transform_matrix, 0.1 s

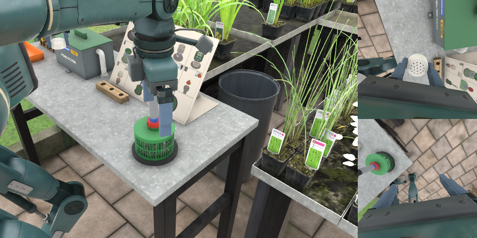R 396 -273 1077, 0 0 -100, 0 -100 0, 110. L 211 401 972, 0 1 -100, 100 9 0, 50. Base. Camera 275 -745 1409, 27 77 -58, 95 -32 2
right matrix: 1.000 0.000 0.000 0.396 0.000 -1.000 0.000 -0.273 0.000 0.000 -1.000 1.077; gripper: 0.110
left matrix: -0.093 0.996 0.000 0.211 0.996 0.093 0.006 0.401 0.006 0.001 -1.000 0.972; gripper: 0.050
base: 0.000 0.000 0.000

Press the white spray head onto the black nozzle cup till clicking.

right matrix: 1.000 0.000 0.000 0.397 0.000 -1.000 0.000 -0.273 0.000 0.000 -1.000 1.077
left matrix: -0.094 0.996 0.000 0.234 0.996 0.094 0.001 0.357 0.001 0.000 -1.000 0.991; gripper: 0.040
